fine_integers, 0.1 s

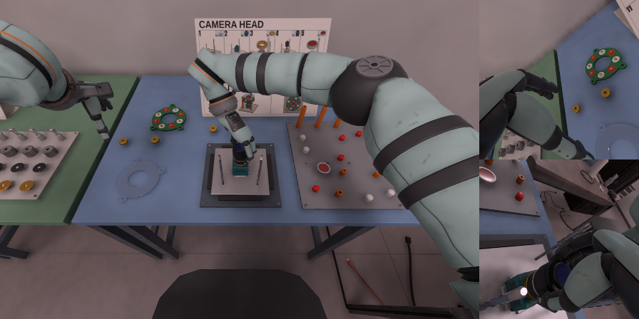R 447 -5 99, 0 0 -100, -82 -57 0, 36, tips 10 13 104, 21 60 105, 6 63 105. L 447 286 206, 0 0 -100, -94 -34 0, 81, tips 13 10 103, 18 -89 104, 3 -90 105. Base. Head 0 48. Camera 131 1 509, 58 0 -82, 0 -100 0
44653,-524,9869,27841,-14488,-22,3563,1004,1324,10396,2053,6017,10466,629,6277,10509,44700,28589,20591,25727,-17980,4,8060,1268,1030,10332,1783,-8903,10426,344,-8952,10525,0,0,0,-13,8386

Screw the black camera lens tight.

44632,-454,9703,27790,-14583,-32,3799,1004,1125,10396,2054,6217,10466,629,6377,10509,44717,28626,20577,25730,-17983,0,8060,1268,1030,10332,1784,-8903,10426,344,-8952,10525,5,0,1,-19,8373
